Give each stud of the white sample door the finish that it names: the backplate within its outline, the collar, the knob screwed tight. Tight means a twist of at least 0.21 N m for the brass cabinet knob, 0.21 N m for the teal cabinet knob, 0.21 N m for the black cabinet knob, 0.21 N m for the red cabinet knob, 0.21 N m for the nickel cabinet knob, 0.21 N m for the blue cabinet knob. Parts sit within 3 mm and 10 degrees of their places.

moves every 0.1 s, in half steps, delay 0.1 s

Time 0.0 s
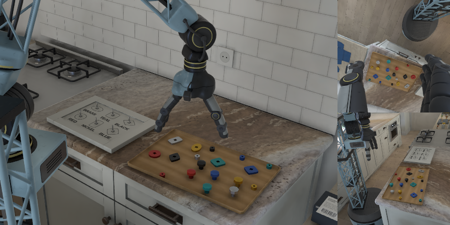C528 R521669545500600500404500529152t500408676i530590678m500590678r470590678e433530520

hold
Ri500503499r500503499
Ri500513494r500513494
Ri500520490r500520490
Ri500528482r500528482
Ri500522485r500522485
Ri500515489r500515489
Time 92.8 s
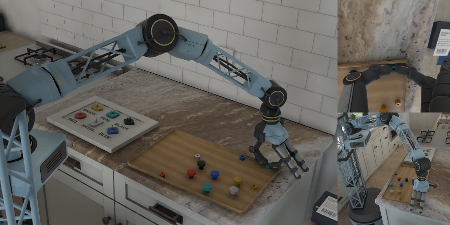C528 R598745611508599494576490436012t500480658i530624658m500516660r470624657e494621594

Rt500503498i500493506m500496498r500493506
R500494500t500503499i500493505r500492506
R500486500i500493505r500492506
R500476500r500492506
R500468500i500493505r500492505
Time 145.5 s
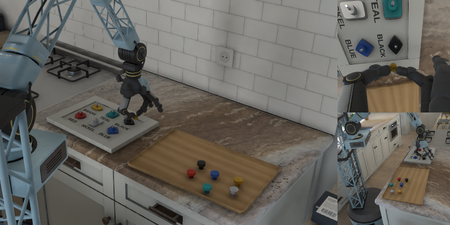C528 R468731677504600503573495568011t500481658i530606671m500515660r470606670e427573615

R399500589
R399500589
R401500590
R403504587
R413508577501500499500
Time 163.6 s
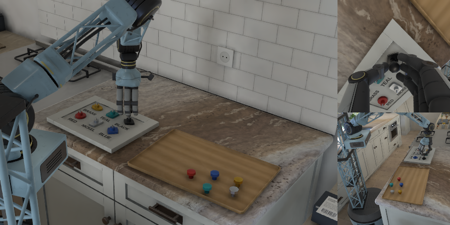C528 R465730684500599487497487401027t500476675i530518676m500526678r470518676e480597598

R499508499
R500508500
R500506500t500506499m500488497
hold
R499502501m500487496r500499500
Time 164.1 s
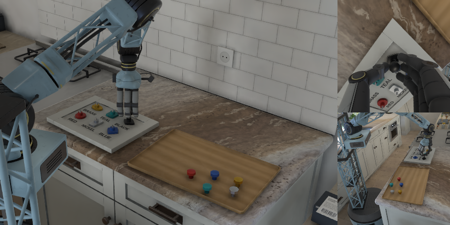C528 R465731684500599487497487401027t500477675i530518676m500527679r470518676e480598599

hold
hold
R500502500506508500500m500486496
R501502499510518498500
R501502499513534498500
R501502499513550498500
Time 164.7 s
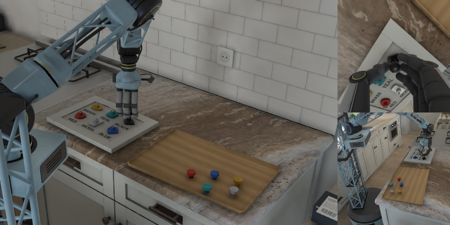C528 R465731684500600492485492401026t500477675i530518676m500527678r470517676e480595597

R501502499511570497500
R503502500510584496500
R501502501507592496500m500487497
R503504500506598497500m500488497
R503504500503602497500t500507498
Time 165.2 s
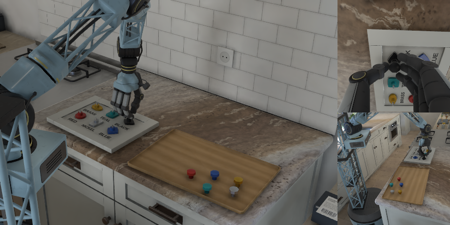C528 R466731683500600500423499436026t500476676i530518676m500526678r470517676e473586597

R503502500501604499500
R503502500500604500500e461480520
R503502500500604500500
R504502499500606497500
R501502499500608497500
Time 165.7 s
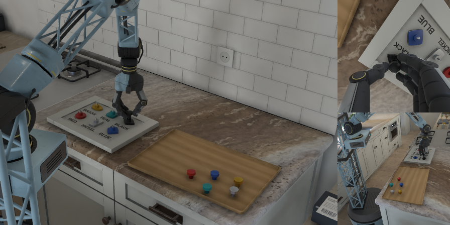C528 R466732683499600500402499522026t500476676i530518676m500526678r470517676e462580602

R501502499499610499500
R501504499499610499500
R500504497499610499500
R500502497500610497500
R500502497500612497500
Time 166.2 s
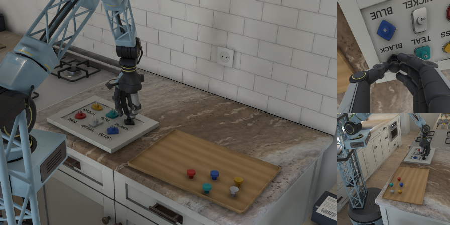C528 R465732683500600500462500592026t500476676i530518676m500526678r470517676e449576608

R500504497499612499500
R499504499499614499500
R499504499499616499500
R499504499499616499500
R497504500499616499500
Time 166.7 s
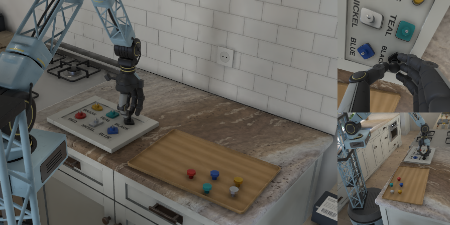C528 R465732683500600500557500582026t500476676i530518676m500526678r470517676e435575614

R497504500500616497500
R497504500500614497500
R497504500500612500500
R499504501500612500500e455514523
R499504501500612500500
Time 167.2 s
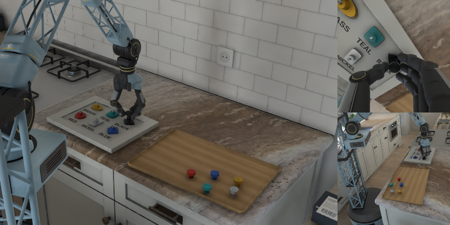C528 R464732683500600500600500497026t500476676i530518676m500526678r470517676e421577620

R499504501499610499500
R500504503499610499500
R500506503501610499500
R500504503501608499500
R501504501500606500500
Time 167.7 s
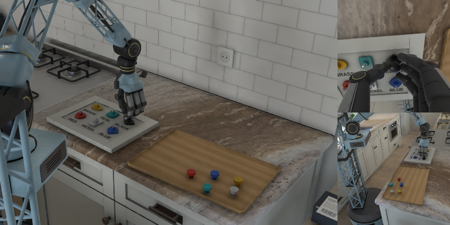C528 R465732683500600500554500416026t500476676i530518676m500526678r470517676e408581626

R503504503500606500500
R503504503501606499500
R503504503500604497500
R503504503500602500500
R504504501501598499500
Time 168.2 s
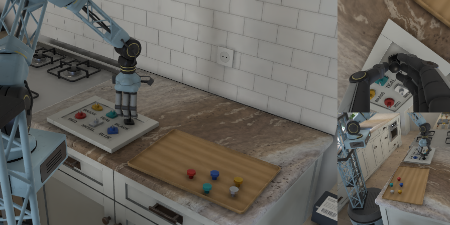C528 R465732684500600500467500406026t500476676i530518676m500526678r470517676e397588630

R504504501501592499500
R503504500501574499500
R501504501500550500500
R501502501500526500500
hold
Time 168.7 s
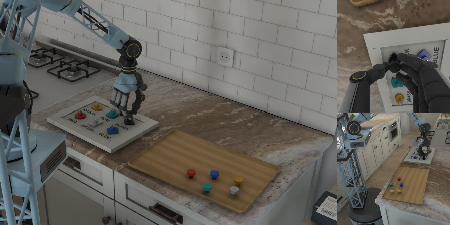C528 R465732684499600500422499437026t500477676i530518676m500527678r470517676e391593633

hold
R501502501501498499500t500506498m500488497
R500500500501492499500t500503499m500495499
R499500499500478500500t500499500m500500501
R499500499500460500500i500501500m500501500r500501500
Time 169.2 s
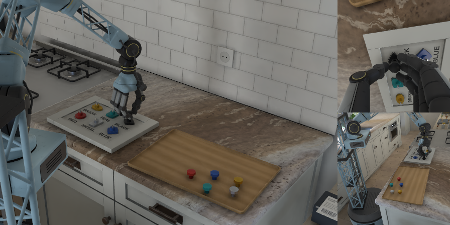C528 R465732683500600500426500432028t500476676i530518676m500527678r470517676e392592632

R497500500500436500500m500501500
R497500500500414500500t500499500i500502500m500501499r500502500
R499500499500402500500t500498500i500503500m500502500r500503500
R500500500499400501500t500494500i500507501m500505500r500507501
R499498499499400501500i500508501r500508501
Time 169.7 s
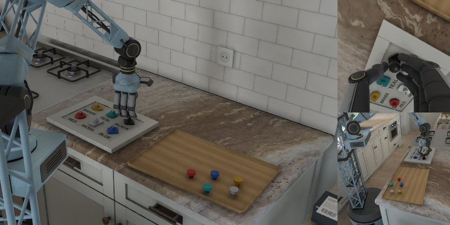C528 R465732683500600500491500400033t500473676i530521677m500530678r470521677e400586629

R500498500499400501500t500495500i500507501m500502500r500507501
R499500499500398503500t500498500r500505501
R499500499501396501500i500503501m500498500
R500498497501394501500m500497500
R500498497500394500500r500501500
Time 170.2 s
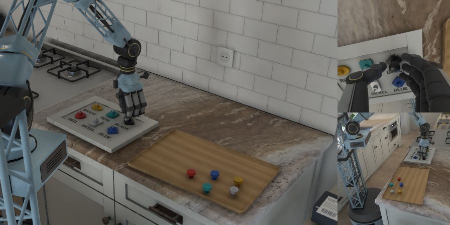C528 R465732683500600500574500432039t500469676i530528678m500531678r470528678e412580624

R501500499499394501500r500501500
R500502500499392501500
R501500499500390503500
R500498497500390503500
R500498497499390501500
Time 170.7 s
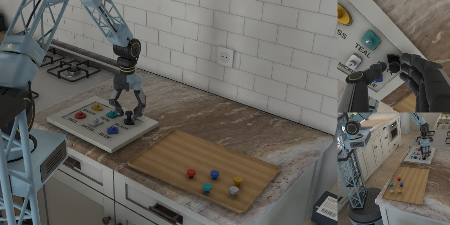C528 R465732683500600500597500522037t500469676i530529678m500529678r470529678e425576619

R500500500499390501500
R501500499500390503500
R503500497500390503500
R503500497501390501500
R501500501501390501500
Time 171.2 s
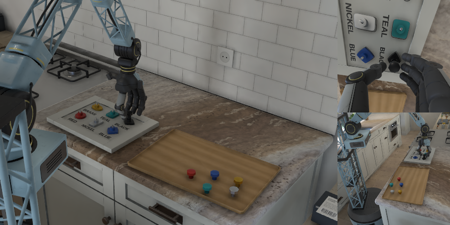C528 R465732683500600500535500594037t500469676i530529678m500529678r470529678e439575613

R501500501499390501500
R503500500499390501500
R500500500499388501500
R500500500501388501500
R501500501501390501500
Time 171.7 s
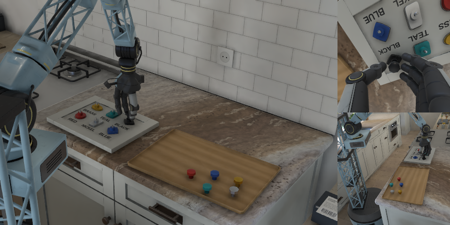C528 R465732683500600500441500581037t500469676i530529678m500529678r470529678e452577607

R501500501499394501500
R501500501499394501500
R499500501501394501500
R500500500501396501500
R500498500500398500500
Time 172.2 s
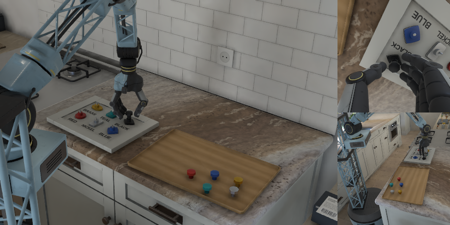C528 R466732683500600500400500499037t500469676i530529678m500529678r470529678e465581601

R499500501499398501500
R499502501499400501500
R501500501501400501500
R499500501501400501500
R497500500500402500500
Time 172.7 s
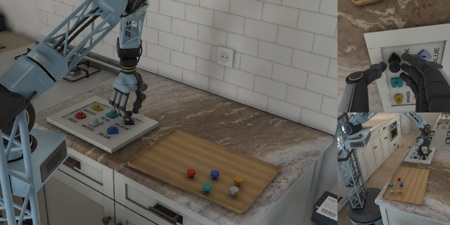C528 R466731683500600500439500421037t500469676i530529678m500529678r470529678e475588596

R497500500500406500500
R499500499500410500500
R499500499501424501500
R500502500499446501500
R499500501500470500500e515516493
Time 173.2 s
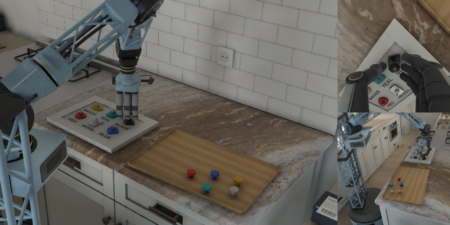C528 R465732683500600500505500400037t500469676i530529678m500529678r470529678e482593592

R499500501500488500500
hold
hold
hold
hold
